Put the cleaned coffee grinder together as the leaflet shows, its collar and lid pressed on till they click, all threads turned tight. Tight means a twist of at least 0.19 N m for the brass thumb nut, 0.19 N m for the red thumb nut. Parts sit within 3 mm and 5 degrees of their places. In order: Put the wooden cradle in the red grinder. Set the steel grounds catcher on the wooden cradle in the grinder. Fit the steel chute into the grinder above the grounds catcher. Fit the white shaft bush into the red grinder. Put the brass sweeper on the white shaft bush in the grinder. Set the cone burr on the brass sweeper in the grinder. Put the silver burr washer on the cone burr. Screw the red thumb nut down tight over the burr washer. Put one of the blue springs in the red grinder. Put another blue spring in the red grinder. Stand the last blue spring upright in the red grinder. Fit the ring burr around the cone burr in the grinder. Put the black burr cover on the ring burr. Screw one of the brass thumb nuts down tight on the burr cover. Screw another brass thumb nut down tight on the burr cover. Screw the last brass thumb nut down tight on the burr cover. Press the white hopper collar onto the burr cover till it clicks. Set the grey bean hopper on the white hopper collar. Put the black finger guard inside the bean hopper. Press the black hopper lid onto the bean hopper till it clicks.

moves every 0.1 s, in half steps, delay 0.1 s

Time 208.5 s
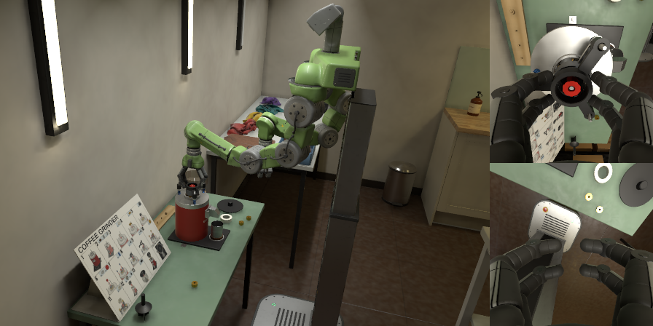C523 R531694676500600500482500598020t519482631i518518630m482518630r482482630e601650703 L454704662498600495597500475050t519533647i518468647m482468647r482533647e519652624

hold
L502494500t500502500i500497500m500497500r500502500
L502474500
L503454497
L502450483500498500500
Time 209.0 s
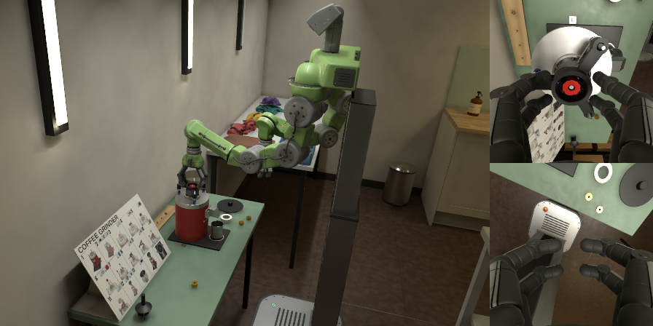C523 R531694676500600500482500598020t519482631i518518630m482518630r482482630e601650703 L454702662498600495597500475054t519535647i518465647m482465647r482535647e519651624

L504460464
L507486431496496501500
L509510404494494501500t500497500i500503500m500503500r500497500
L514532388494492499500t500491500i500508500m500508500r500491500
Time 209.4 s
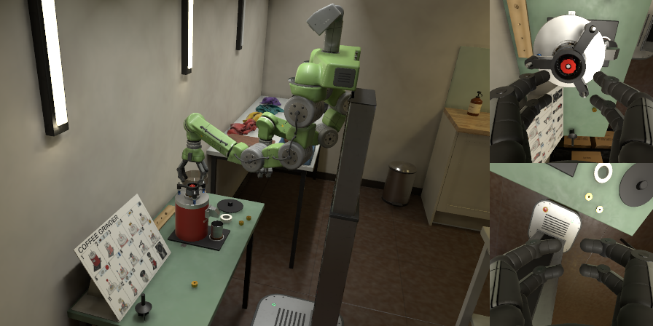C523 R531694676500600499482501598020t519482631i518518630m482518630r482482630e601650703 L454694655498600495597501477056t519536647i518464646m482464647r482536647e521649620

L517546385494492499500t500498500i500502500m500502500r500498500
L520560389492494500500t500497499i500504499m500504499r500495499
L521566393490494500500t500497500i500502500m500502500
L520570399490494502500t500495500i500505500m500505500r500494500
